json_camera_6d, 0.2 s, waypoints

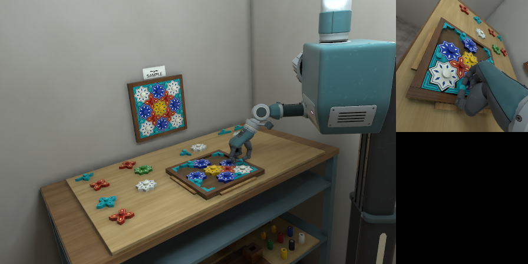R 178 126 1251, 8 95 31, -95 17 -28, 4, tips 18 33 105, 18 60 108, 6 45 63, -10 43 56, -22 42 51. Base. Camera 580, -8 -94 -33
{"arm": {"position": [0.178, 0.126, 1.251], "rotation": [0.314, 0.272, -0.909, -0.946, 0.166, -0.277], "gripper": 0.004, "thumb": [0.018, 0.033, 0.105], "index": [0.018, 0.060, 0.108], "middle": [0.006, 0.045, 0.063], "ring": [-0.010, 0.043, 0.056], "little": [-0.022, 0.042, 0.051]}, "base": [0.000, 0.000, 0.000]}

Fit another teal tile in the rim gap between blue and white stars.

{"arm": {"position": [0.181, 0.137, 1.254], "rotation": [0.314, 0.267, -0.911, -0.946, 0.175, -0.274], "gripper": 0.000, "thumb": [0.018, 0.041, 0.103], "index": [0.019, 0.052, 0.105], "middle": [0.006, 0.045, 0.063], "ring": [-0.010, 0.043, 0.056], "little": [-0.021, 0.042, 0.051]}, "base": [0.000, 0.000, 0.000]}
